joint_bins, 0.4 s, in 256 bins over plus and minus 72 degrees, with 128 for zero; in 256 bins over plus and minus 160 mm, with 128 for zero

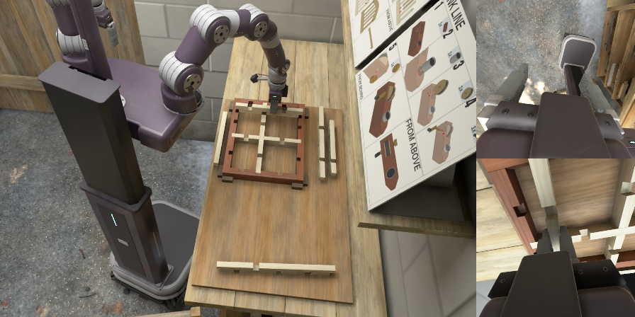R joints 25 44 52 59 0 25 46, 436 -356 85, -1 0 -100, -94 -33 1, 17. L joints 27 2 23 133 -1 21 -26, 280 302 301, 0 1 -100, 0 -100 -1, 94. Torso joints 914. Base. Camera -745 -743 1302, 57 26 -78, 44 -90 2

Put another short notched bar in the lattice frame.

128 133 128 125 129 126 127 1 128 128 128 128 128 128 128 255 128 128 128 128
